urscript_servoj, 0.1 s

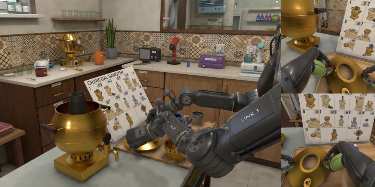R joints 8 32 -11 94 24 -49 60, 537 -297 807, 29 45 -85, 83 -55 -1, 4, tips 15 33 123, 16 60 125, 7 44 64, -10 40 57, -22 41 52. L joints 42 -6 -71 60 -7 -50 116, 558 -166 805, 25 -59 -77, -92 -39 0, 3, tips 15 -34 124, 16 -60 125, 7 -44 64, -10 -41 57, -22 -41 52. Torso joints 461. Base. Camera 250 688 1279, 30 -91 -28, -95 -32 0
servoj([0.1365, 0.5662, -0.2003, 1.6408, 0.4167, -0.8486, 1.0420]) # right
rq_move(245) # right
set_thumb([0.015, 0.033, 0.123]) # right
set_index([0.016, 0.060, 0.125]) # right
set_middle([0.007, 0.044, 0.064]) # right
set_ring([-0.010, 0.040, 0.057]) # right
set_little([-0.022, 0.041, 0.052]) # right
servoj([0.7353, -0.1067, -1.2337, 1.0509, -0.1212, -0.8776, 2.0291]) # left
rq_move(246) # left
set_thumb([0.015, -0.034, 0.124]) # left
set_index([0.016, -0.060, 0.125]) # left
set_middle([0.007, -0.044, 0.064]) # left
set_ring([-0.010, -0.041, 0.057]) # left
set_little([-0.022, -0.041, 0.052]) # left
set_torso([0.461])
set_base([0.000, 0.000, 0.0000])

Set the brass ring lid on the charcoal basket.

servoj([0.1361, 0.5686, -0.1988, 1.6465, 0.4182, -0.8532, 1.0432]) # right
rq_move(255) # right
set_thumb([0.017, 0.045, 0.120]) # right
set_index([0.018, 0.049, 0.121]) # right
set_middle([0.007, 0.045, 0.063]) # right
set_ring([-0.010, 0.041, 0.057]) # right
set_little([-0.021, 0.042, 0.051]) # right
servoj([0.7357, -0.1055, -1.2329, 1.0564, -0.1199, -0.8822, 2.0275]) # left
rq_move(255) # left
set_thumb([0.017, -0.047, 0.120]) # left
set_index([0.018, -0.047, 0.121]) # left
set_middle([0.007, -0.045, 0.063]) # left
set_ring([-0.010, -0.042, 0.056]) # left
set_little([-0.022, -0.042, 0.051]) # left
set_base([0.000, 0.000, 0.0007])
